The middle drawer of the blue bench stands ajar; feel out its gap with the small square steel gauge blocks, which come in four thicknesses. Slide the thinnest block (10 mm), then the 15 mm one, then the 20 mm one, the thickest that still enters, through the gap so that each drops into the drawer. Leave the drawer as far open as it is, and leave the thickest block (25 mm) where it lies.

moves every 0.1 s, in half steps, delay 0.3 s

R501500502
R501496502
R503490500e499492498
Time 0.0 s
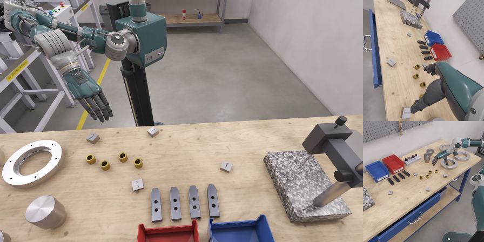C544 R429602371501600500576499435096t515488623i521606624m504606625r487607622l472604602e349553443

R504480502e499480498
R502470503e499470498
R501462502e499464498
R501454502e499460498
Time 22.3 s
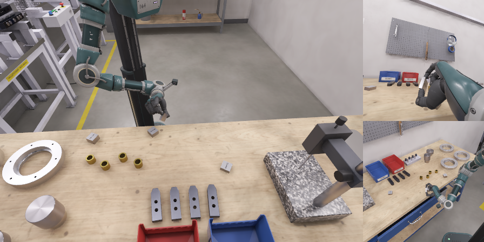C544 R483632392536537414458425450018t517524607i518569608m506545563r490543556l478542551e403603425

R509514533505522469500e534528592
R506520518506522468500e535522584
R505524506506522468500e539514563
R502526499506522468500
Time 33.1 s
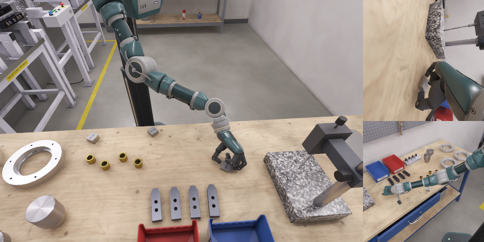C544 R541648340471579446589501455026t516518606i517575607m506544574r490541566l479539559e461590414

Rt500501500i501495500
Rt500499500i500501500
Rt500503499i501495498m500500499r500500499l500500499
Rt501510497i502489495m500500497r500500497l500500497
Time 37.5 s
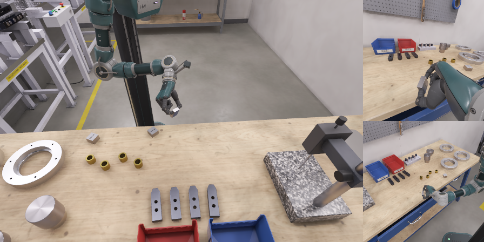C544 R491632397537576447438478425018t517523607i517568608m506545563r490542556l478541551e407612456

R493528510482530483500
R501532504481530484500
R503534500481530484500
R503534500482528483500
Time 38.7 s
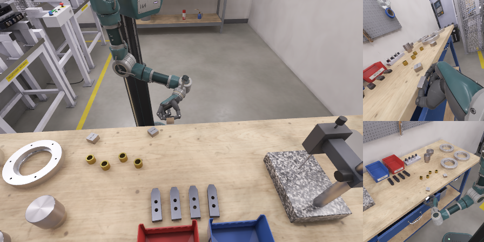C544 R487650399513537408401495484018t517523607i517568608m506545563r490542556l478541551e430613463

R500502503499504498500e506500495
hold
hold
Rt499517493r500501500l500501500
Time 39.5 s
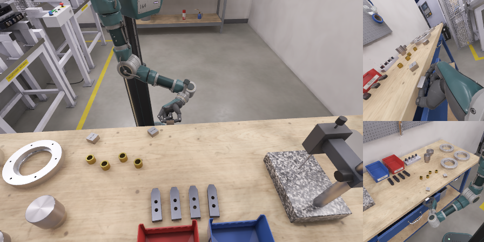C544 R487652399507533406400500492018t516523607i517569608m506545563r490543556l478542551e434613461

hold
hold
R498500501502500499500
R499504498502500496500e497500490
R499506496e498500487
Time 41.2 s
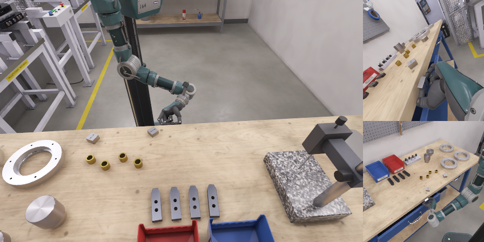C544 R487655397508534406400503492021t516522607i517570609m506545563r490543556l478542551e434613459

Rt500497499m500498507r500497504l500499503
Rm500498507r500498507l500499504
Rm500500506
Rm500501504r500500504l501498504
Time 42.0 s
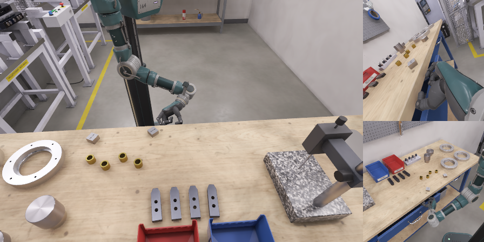C544 R487655397508534406400503492028t516517606i516577608m506543574r490540565l479539558e434613459

R500500503508500501500
R500498503517500502500
R498498501527500503500
R499500498534500505500
R500500497536500505500
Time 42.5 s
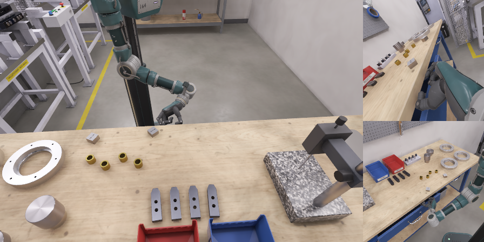C544 R487655397508539408400503493028t516517606i516577608m506544574r490540566l479539559e434613459

R500498497538500504500
R502498499538500504500e502500489
R500500497536500505500
R500500497536500505500
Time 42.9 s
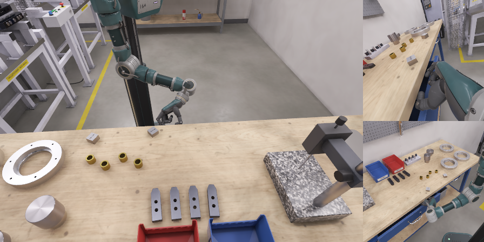C544 R487656397507562422400502493028t516517606i516577608m506544574r490540566l479539559e433613460

R499500498535500504500
R499504498530500503500
R500508497521500502500
R500514500511500502500
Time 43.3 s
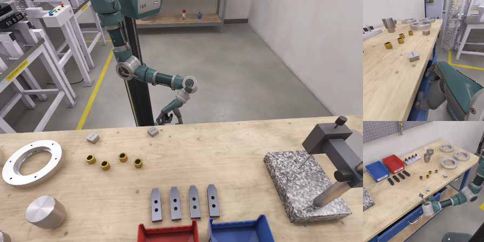C544 R487657397505581442400501493028t516517606i516577608m506544574r490540566l479539559e434613457

R500516503
R499512506
R499506508
R498502511
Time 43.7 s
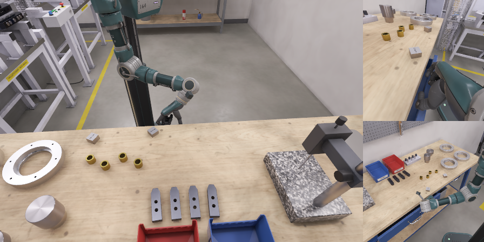C544 R487660397504587450400500493028t516517606i516577608m506544574r490540566l479539559e436613456

R500502513
Rt499500500
hold
hold
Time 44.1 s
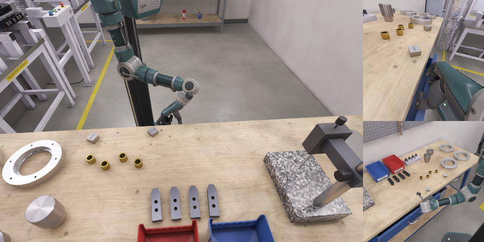C544 R487661398504587450400500493028t517517606i517577607m506544574r490540566l479539559e436613457

Ri499499500
Rt498499500
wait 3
R499504508
hold
Rt498499500
hold
R500504507
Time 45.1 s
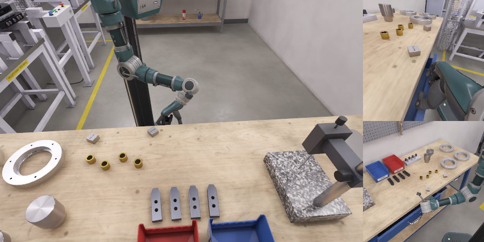C544 R487661398504587450400501493028t517517607i516576608m506544574r490540566l479539559e436613457

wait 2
R501488504t497499500
R501472502500498503500
R500460500502490509500t499500500e491500484
R498460504505482514500t502501500e487500482
R499466506506474518500e489500496
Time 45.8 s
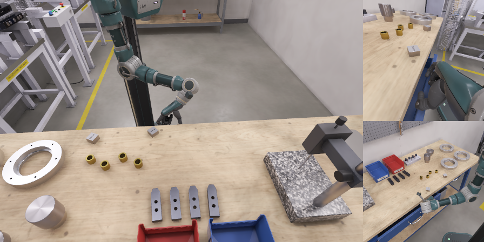C544 R487659398504587450400500493028t514517607i516576608m506544574r490540566l479539559e436613457

R499470506506470521500e492502506
R500472507507470522500e493502508
R500472507507470522500e491500504
R502472506507470522500e488500501
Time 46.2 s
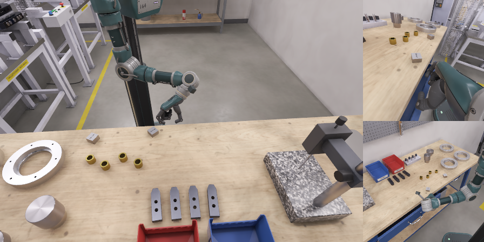C544 R487652399502589454403490477027t516518607i516576608m506544574r490540566l479539559e433613456

R502474506508470521500e486502498
R500474507508470521500e485502496
R500472507507470522500e482500493
R500472507506470521500e483500490
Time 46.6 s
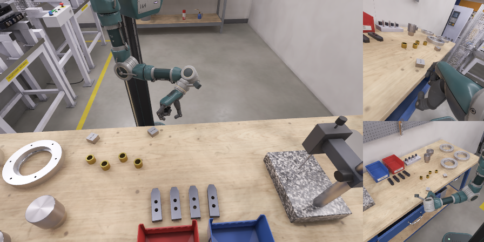C544 R487646400497591459414477455027t516518607i516576608m506544574r490540566l479539559e431613456

R502474506507470520500e482500486
R501474504508468521500e481500484
R502472506507468522500e483498488
R499474506507470522500e487500502
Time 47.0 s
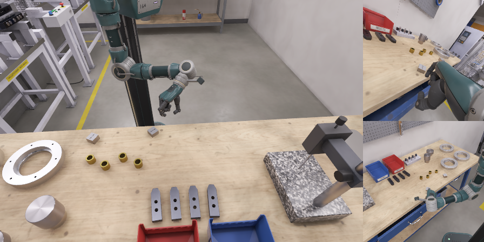C544 R487640401491593463430468436027t516518607i516576608m506544574r490540566l479539559e427613454

R499476506508470521500e485500504
R494478499508470521500
R488482491507470522500
R480486480506468521500
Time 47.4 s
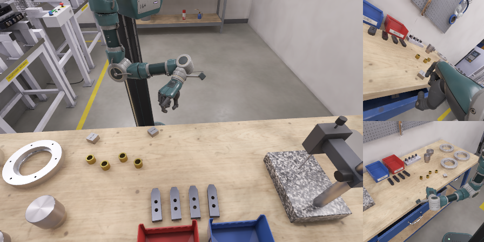C544 R486635401484593466453463420027t516518607i516576608m506544574r490540566l479539559e424613454

R475490473507468520500e456494478
R472492469508470521500e459496498
R471494467508470521500e461498514
R472494466506470521500e462496519
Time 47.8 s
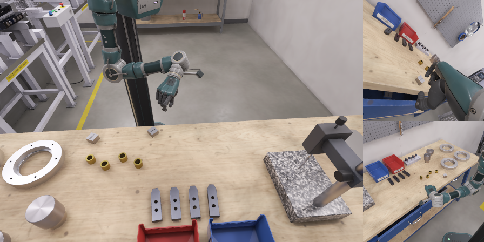C544 R483631398478592467479462410027t516518607i516576608m506544574r490540566l479539559e416612448

R469496465506470521500e458492501
R469496465507468522500e453486477
R471498467507468522500e450482463
R477502472507470520500
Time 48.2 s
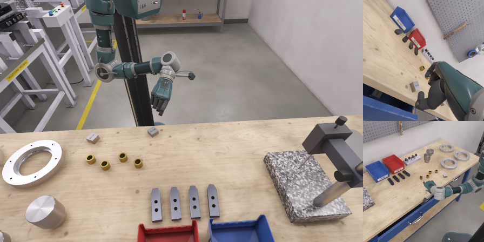C544 R477630390471590467505467406027t516518607i516576608m506544574r490540566l479539559e408611450

R483508480507470520500
R490516490508468521500
R495522496508468521500
R497528500507470522500
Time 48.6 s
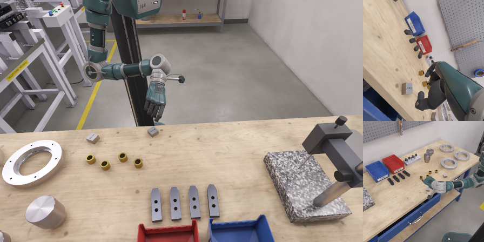C544 R471630383465587464531475408027t516518607i516576608m506544574r490540566l479539559e398607442

R500530503507470522500
R501530504507470520500
R500528503509472518500e479476461
R500522503506478515500e484478465
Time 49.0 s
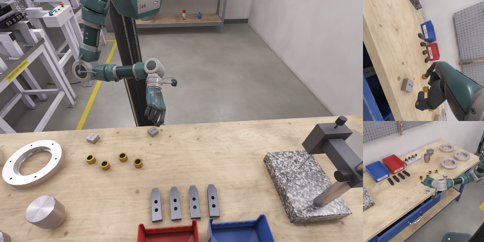C544 R469635382459582460555487418027t516518607i516576608m506544574r490540566l479539559e393603436

R501514502503486510500
R501506504501492504500
hold
hold
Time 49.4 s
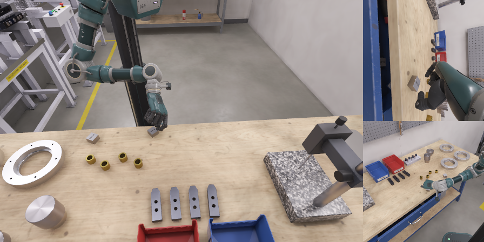C544 R469641382457579456570499429027t516518607i516576608m506544574r490540566l479539559e390600430

hold
R498510501502502499500
R500520500
R501522502500502500500
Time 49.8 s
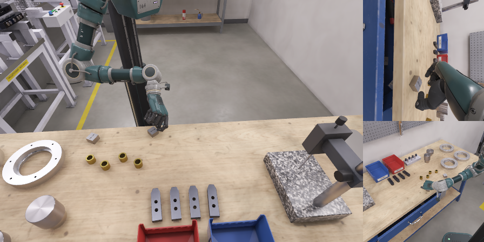C544 R469641382457579456572500431027t516518607i516576608m506544574r490540566l479539559e390600430

R501522502500502500500
R500522503
R500520503500502500500
R500512503
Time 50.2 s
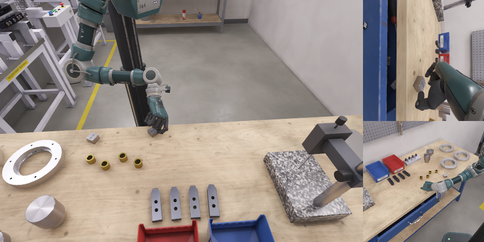C544 R469646382457579457571500429027t516518607i516576608m506544574r490540566l479539559e390600431

hold
hold
Rt500503500i500497500
Rt501505500i501495500
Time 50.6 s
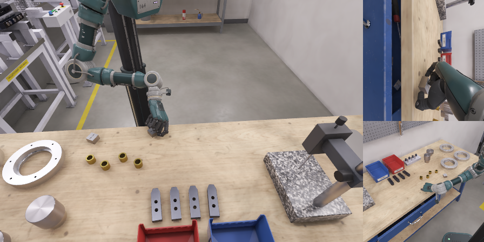C544 R469649382456579457570501429027t516518607i516576608m506544574r490540566l479539559e391601432

Ri501495500
Ri501495500
Rt500502500i499500500
Ri500501500
Rt500500499i501496499
Rt500506497i502489496m500500497r500500497l500501498
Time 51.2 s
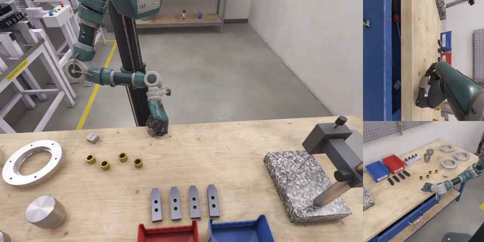C544 R469649382456579457570501429020t517522607i517570608m506544574r490540566l479539559e391601432

Rt501513495i503484493
Rt501515495i502485493m500500497r500500497l501500497
Rt502518494i503483493m500500497r500500497l501501498
Rm500500497l501500498
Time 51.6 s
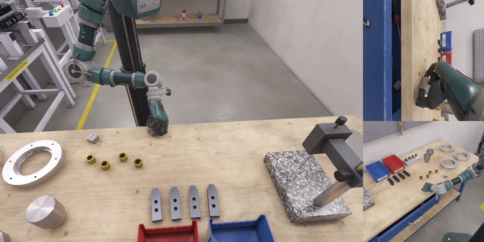C544 R469649382456579457570501429019t517522606i518568607m506544572r490540564l479540558e391601432

Rm500500497r500500497l500500498
Rm500500497l500500498
Rm500500497r500501497l500500498
R500500503499500498500
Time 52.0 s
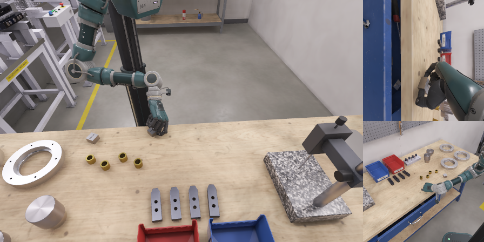C544 R469648382456579457570500429018t517523607i519568608m506544568r490540561l479540555e391601432

R500494503497504492500m500500497r500501498l500501498
R500486503495510486500
R500478503492516479500
R500470503490518473500m500501499r500501499l500501499
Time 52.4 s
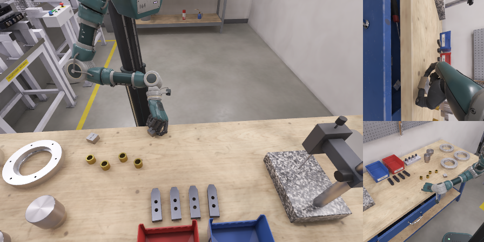C544 R469648382458580457569498428018t517523607i519568608m506544565r490541558l479540553e390601432

R498468504489520471500
R497466502489520471500
R498468504489520471500r500501499
R500468503487520470500
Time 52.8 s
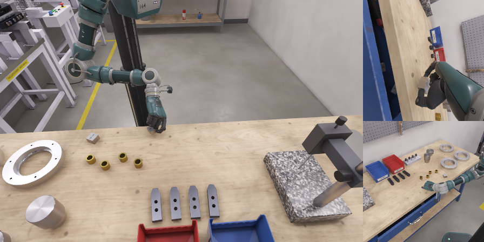C544 R469643382467584457557481420018t518523607i519568608m506544563r490542557l478542551e388602437

R500470503489522468500
R498470504489522468500
R496472505489520471500
R497474510489520471500
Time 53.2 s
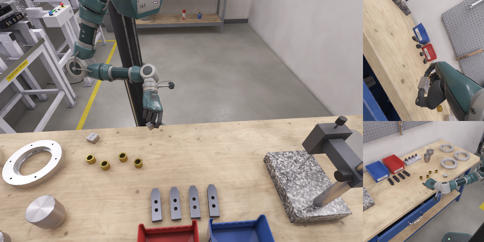C544 R469637382479586454538464415018t518523607i519568608m506545563r490543556l478542551e387603444

R496480518489522471500
R495486526487522470500
R492494536487520470500
R491500544489520471500
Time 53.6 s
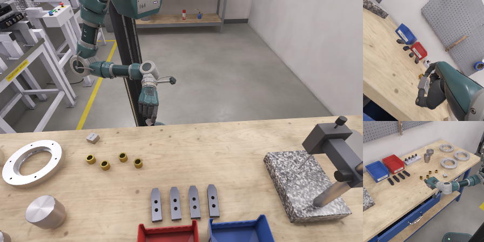C544 R469632383491586449515451414018t518523607i519568608m506545563r490543556l478542551e388604451

R490504547489520471500
R492504546489522471500
R492504543489522471500
R493508540490520470500e502500526
